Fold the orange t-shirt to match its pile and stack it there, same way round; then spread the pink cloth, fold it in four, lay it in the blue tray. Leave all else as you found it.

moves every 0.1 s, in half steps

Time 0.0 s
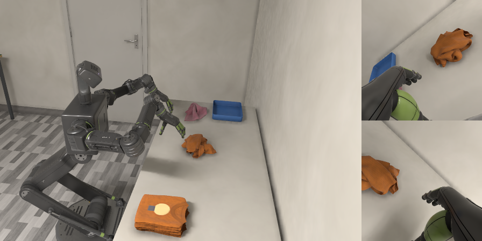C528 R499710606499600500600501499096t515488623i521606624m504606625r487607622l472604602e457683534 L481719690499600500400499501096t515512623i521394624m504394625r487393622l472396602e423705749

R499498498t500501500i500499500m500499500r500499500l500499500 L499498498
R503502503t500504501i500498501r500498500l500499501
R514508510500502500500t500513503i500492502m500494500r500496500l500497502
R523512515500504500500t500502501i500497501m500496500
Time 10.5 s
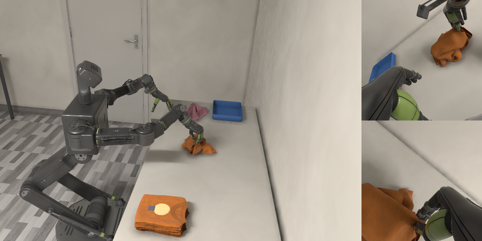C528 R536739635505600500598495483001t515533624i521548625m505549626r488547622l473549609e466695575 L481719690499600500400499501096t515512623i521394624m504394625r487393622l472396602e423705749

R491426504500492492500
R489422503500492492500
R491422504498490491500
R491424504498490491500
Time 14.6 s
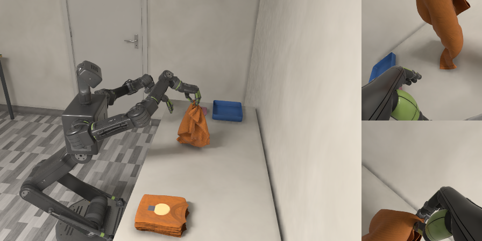C528 R531678639536593502593464504000t515533624i521549625m505549626r488547622l473549609e460666570 L481719690499600500400499501096t515512623i521394624m504394625r487393622l472396602e423705749

R487416501502494484500
R489414501501494482500
R489416501501494482500
R487418501503494482500
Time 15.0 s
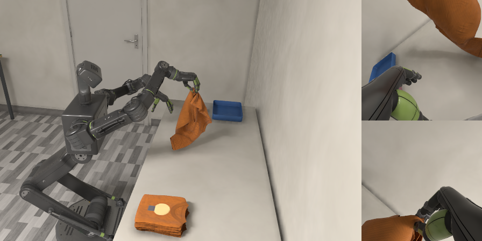C528 R529658640548587505587451508000t515533624i521549625m505549626r488547622l473549609e456659570 L481719690499600500400499501096t515512623i521394624m504394625r487393622l472396602e423705749

R488420499502494484500
R490422499500494484500
R490428499500496485500i497479489
R492434500502496486500
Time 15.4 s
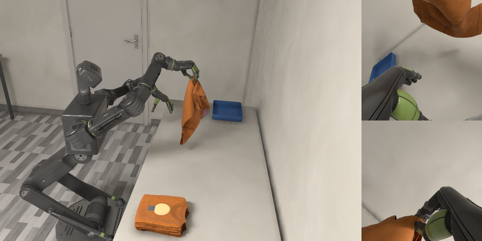C528 R528643641557582508581442511000t515534624i521549625m505549627r488547622l473549609e453652571 L481719690499600500400499501096t515512623i521394624m504394625r487393622l472396602e423705749

R492440500501496488500
R492448498501496490500
R494470498502498492500
hold
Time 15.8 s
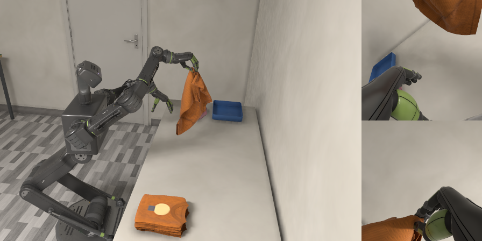C528 R527631641564576510575436512000t516534624i522549625m505549627r488547622l473549609e450649573 L481719690499600500400499501096t515512623i521394624m504394625r487393622l472396602e423705749

R499498498
hold
hold
hold
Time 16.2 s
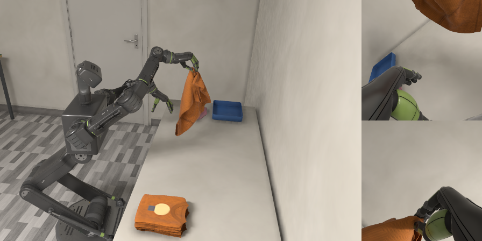C528 R527631641564576510575435512000t516534624i522549625m505549627r488547622l473549609e450649573 L481719690499600500400499501096t515512623i521394624m504394625r487393622l472396602e423705749

hold
hold
hold
hold
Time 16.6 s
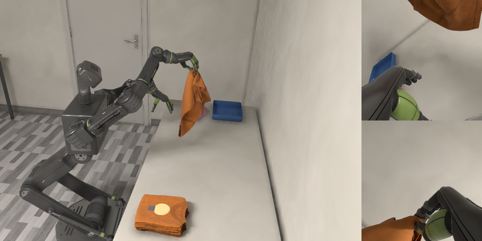C528 R527631641564576510575435512000t516534624i522549625m505549627r488547622l473549609e450649573 L481719690499600500400499501096t515512623i521394624m504394625r487393622l472396602e423705749

hold
hold
hold
hold
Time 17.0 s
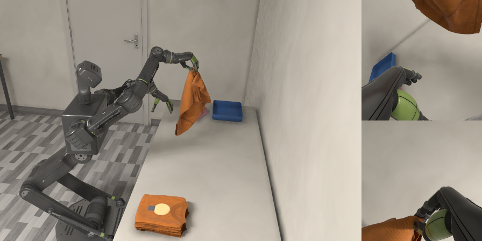C528 R527631641564576510575435512000t516534624i522549625m505549627r488547622l473549609e450649573 L481719690499600500400499501096t515512623i521394624m504394625r487393622l472396602e423705749

hold
hold
hold
hold
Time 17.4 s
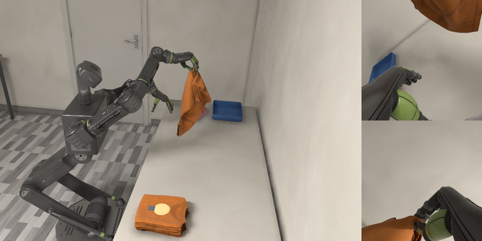C528 R527631641564576510575435512000t516534624i522549625m505549627r488547622l473549609e450649573 L481719690499600500400499501096t515512623i521394624m504394625r487393622l472396602e423705749

hold
hold
hold
hold
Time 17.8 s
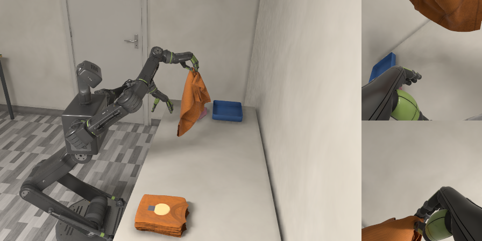C528 R527631641564576510575435512000t516534624i522549625m505549627r488547622l473549609e450649573 L481719690499600500400499501096t515512623i521394624m504394625r487393622l472396602e423705749

hold
hold
hold
hold
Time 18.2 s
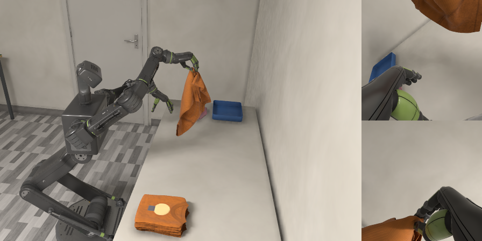C528 R527631641564576510575435512000t516534624i522549625m505549627r488547622l473549609e450649573 L481719690499600500400499501096t515512623i521394624m504394625r487393622l472396602e423705749

hold
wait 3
E497496
E486479
E471455
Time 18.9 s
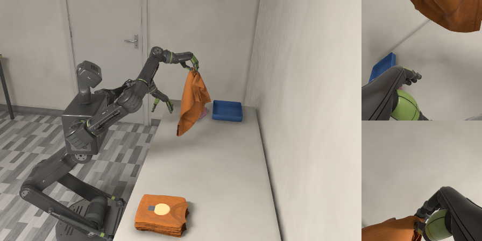C528 R527631641564576510575435512000t516534624i522549625m505549627r488547622l473549609e450649573 L481719690499600500400499501096t515512623i521394624m504394625r487393622l472396602e423705749

E461440
E465446
hold
hold
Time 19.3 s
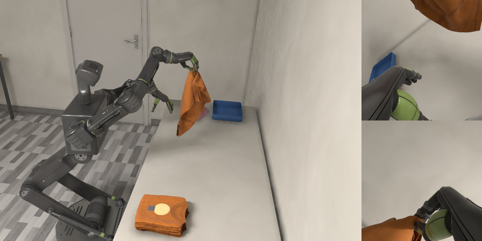C528 R527631641564576510575435512000t516534624i522549625m505549627r488547622l473549609e450649573 L481719690499600500400499501096t515512623i521394624m504394625r487393622l472396602e423705749

hold
hold
hold
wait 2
R498500478500498502500e508510483
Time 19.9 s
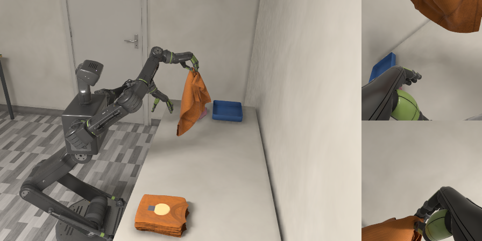C528 R527631641564576510575435512000t516534624i522549625m505549627r488547622l473549609e450649573 L481719690499600500400499501096t515512623i521394624m504394625r487393622l472396602e423705749

R498502456500496502500
R499502442500494502500
R500502440500492502500
R498504436498492502500
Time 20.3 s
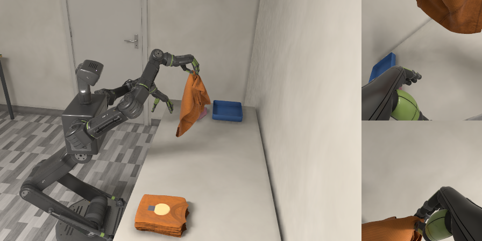C528 R528632632562577512576436515000t516534624i522549625m505549627r488547622l473549609e452652562 L481719689499600500400499501096t515512623i521394624m504394625r487393622l472396602e423705749

R498504434500494502500
R499504430500494502500
R501504426500492504500
R501504422500492504500
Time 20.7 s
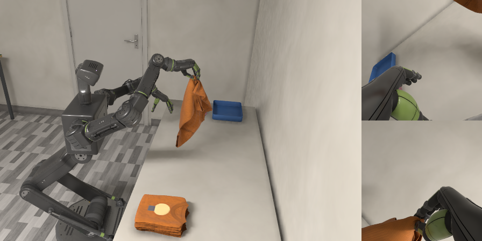C528 R528633618561578515576438519000t516534624i522549625m505549627r488547622l473549609e452656548 L481719690499600500400499501096t515512623i521394624m504394625r487393622l472396602e423705749

R499506422500492502500
R499506422498492502500
R499504422498492504500
R499504424500492504500
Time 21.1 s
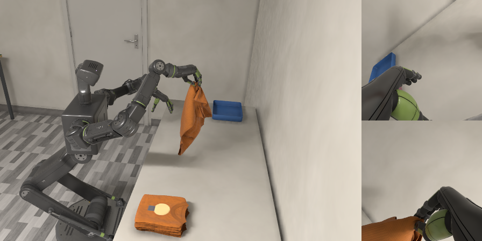C528 R528635599557580518576440525000t516534624i522549625m505549627r488547622l473549609e450661535 L481719689499600500400499501096t515512623i521394624m504394625r487393622l472396602e423705749

R501504426500492502500
R501504428500492502500
R501506430500492504500
R498504436500492502500
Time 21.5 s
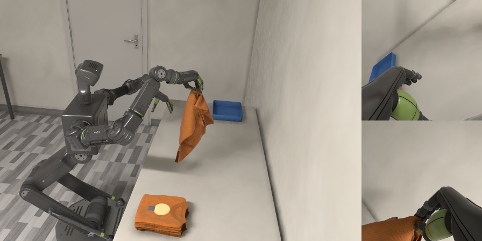C528 R529637585555581521575441530000t516534624i522549625m505549627r488547622l473549609e447665527 L481719689499600500400499501096t515512623i521394624m504394625r487393622l472396602e423705749

R500504440500494502500
R499504446500496502500
R498502456500496502500
R498500474
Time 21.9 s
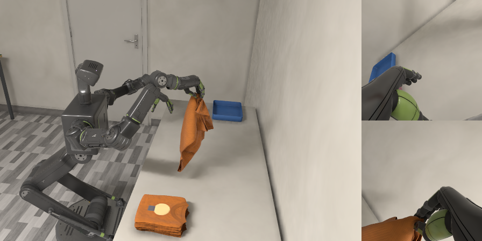C528 R529638572552582524575443533000t516534624i522549625m505549627r488547622l473549609e444668522 L481719689499600500400499501096t515512623i521394624m504394625r487393622l472396602e423705749

hold
hold
hold
hold
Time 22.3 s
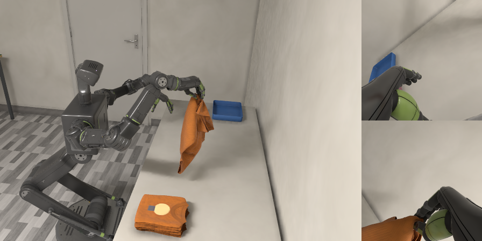C528 R529638571552582524575443533000t516534624i522549625m505549627r488547622l473549609e444668521 L481719689499600500400499501096t515512623i521394624m504394625r487393622l472396602e423705749

hold
hold
R498500500500498500500 L498496502
R497514508498496502500 L499494510
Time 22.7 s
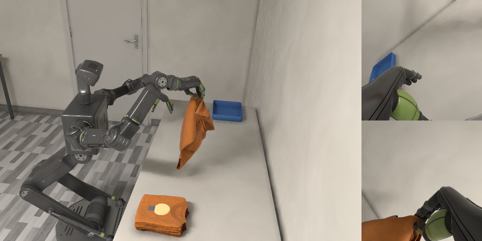C528 R529638571552582524575443534000t516534624i522549625m505549627r488547622l473549609e444668521 L481718690499600500400499501096t515512623i521394624m504394625r487393622l472396602e423704749

R498532518498494504500 L502490520500502498500
R500542524497494506500 L506490527500504500500
R500544526495494506500 L505490529500504500500
R499546528495492506500 L505488529500504500500
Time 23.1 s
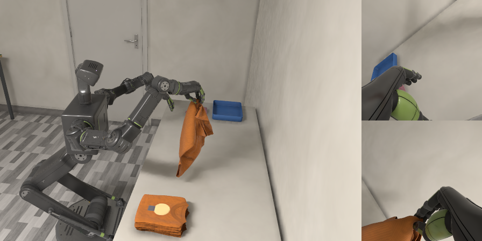C528 R529647576548585524575447539000t516534624i522549625m505549627r488547622l473549609e446672521 L483717695499600500400499504096t515512623i521394624m504394625r487393622l472396602e419703751

R499550530497492508500 L505486531500504500500
R499552532495492508500 L507488531500504498500
R499554534495490508500 L507488529500504498500
R500554538495490508500 L505488529500504500500
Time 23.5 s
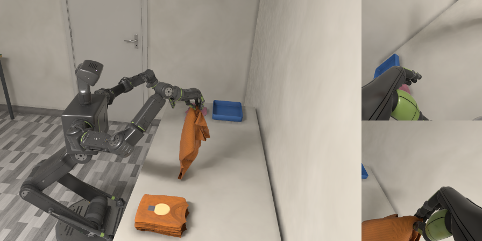C528 R529659583542588524575452545000t516534624i522549625m505549627r488547622l473549609e448676521 L484715702500600500400500507096t515512623i521394624m504394625r487393622l472396602e415702753

R500556540495490508500 L505488529500504500500
R500556542495490508500 L506490527500504498500
R500558544495492510500 L506492523500504498500
R500558546495492508500 L506494521500504500500
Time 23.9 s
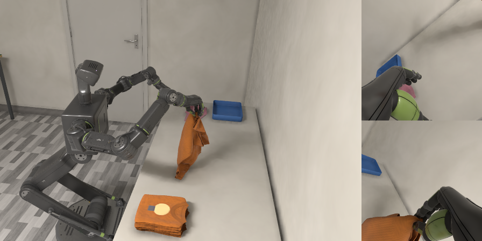C528 R529672593534591523575459552000t516534624i522549625m505549626r488547622l473549609e451681524 L486713708500600500400500510096t515512623i521394624m504394625r487393622l472396602e411701754

R500558548495492508500 L506494521500504500500
R499560550493492507500 L506492519500504500500
R501558552493492507500 L506492519500504500500
R501558554493492507500 L504494516
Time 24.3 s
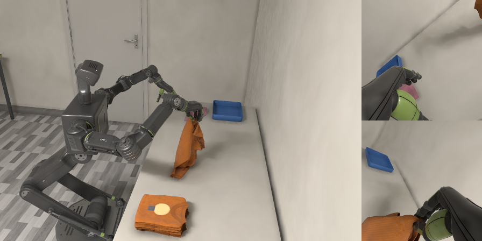C528 R530686604527594521573466559000t516534624i522549625m505549626r488547622l473549609e455685529 L488712712500600500401500513096t515512623i521394624m504394625r487393622l472396602e410701754

R501558556495494508500 L504494516502504498500
R499558556495494508500 L507494515
R499558556493492507500 L507494515500504500500
R501556558493492507500 L505494514500504500500
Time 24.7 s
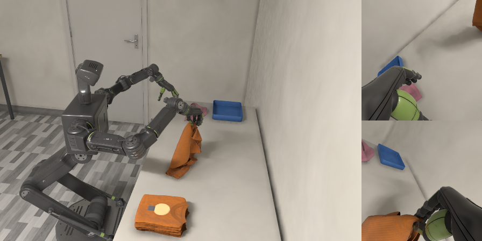C528 R530700617521596517572473564000t516534624i522549625m505549626r488547622l473549609e460688537 L490711716500600500401500516096t515512623i521394624m504394625r487393622l472396602e410701754

R500556560493492507500 L505494514500504500500
R501554558493494505500 L505494514500504500500
R501552558493494505500 L506492517500504500500
R501552558495496508500 L506492517
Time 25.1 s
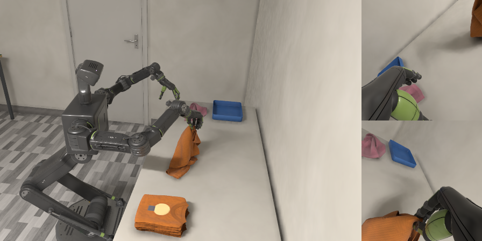C528 R530712631515598513569480569000t516534624i522549625m505549626r488547622l473549609e464691548 L491710720500600500402500519096t515512623i521394624m504394625r487393622l472396602e410701754

R499550558495496506500 L505494514500504500500
R499548556493496505500 L505494514
R499548556493496505500 L504494516500504498500
R501546556495496506500 L504494516
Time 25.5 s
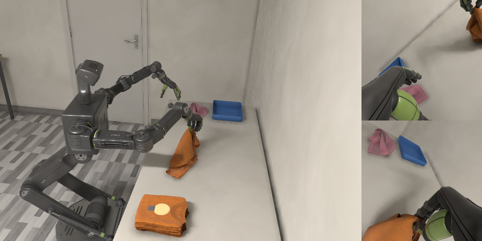C528 R530724644509599509568487572000t516534624i522549625m505549626r488547622l473549609e466694561 L493710724500600500402500522096t515512623i521394624m504394625r487393622l472396602e410701754

R501544554496498504500 L505494514502502500500
R500536546496498504500 L503494510502504500500
R496530538496498504500 L503494508
R497524534496498502500e496466542 L501494508500502500500e502500500
